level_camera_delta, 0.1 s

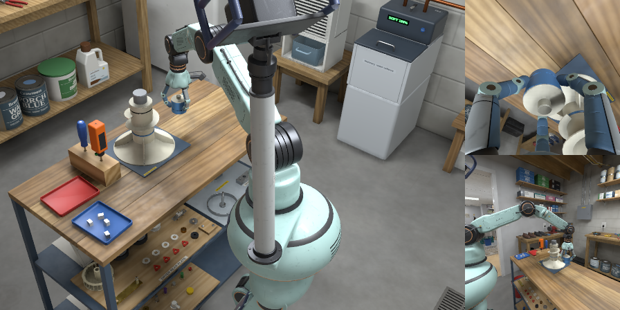R -165 1138 1717, 0 100 -1, -40 -1 -92, 50, tips 0 -32 146, 30 17 146, -29 17 146. Base. Camera 2045, 2 63 78, 100 -3 0

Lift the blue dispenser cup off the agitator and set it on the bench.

R510555511501500500485t500514495i480489492m519489492 B500500500
